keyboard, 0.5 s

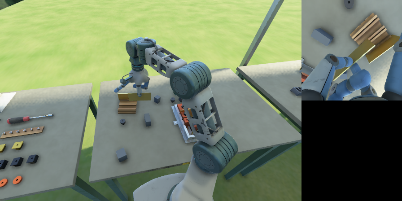R -62 514 563, -1 100 0, -4 -1 100, 0, tips 0 -10 157, 129 0 133, 0 7 157, 24 0 99. Base. Camera 651, 0 72 70, 100 0 0

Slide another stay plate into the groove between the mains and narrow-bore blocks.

> d125 r1 s40 q3
